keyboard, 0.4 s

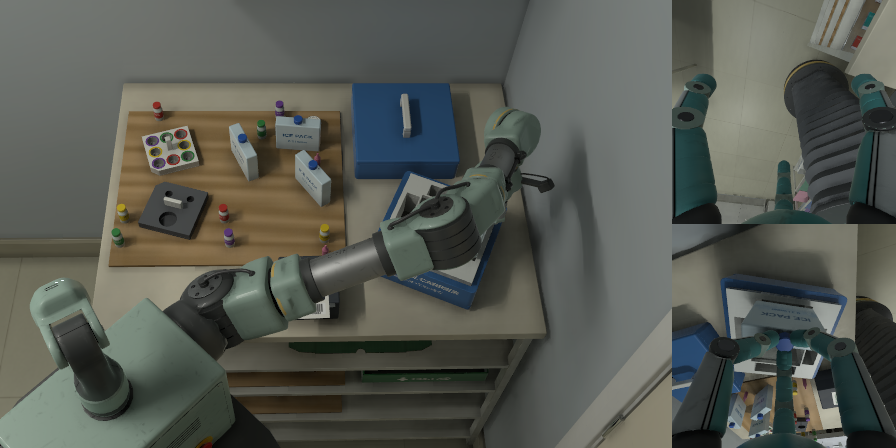R 339 1331 885, 0 100 0, -70 0 -71, 13, tips 0 -14 146, 13 8 146, -12 7 146. L -625 1277 646, 0 100 0, 67 0 74, 142, tips 0 82 147, 71 -41 147, -71 -41 147. Base. Camera 2362, 3 84 54, 100 -4 0

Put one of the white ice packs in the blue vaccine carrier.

R> f15 x2
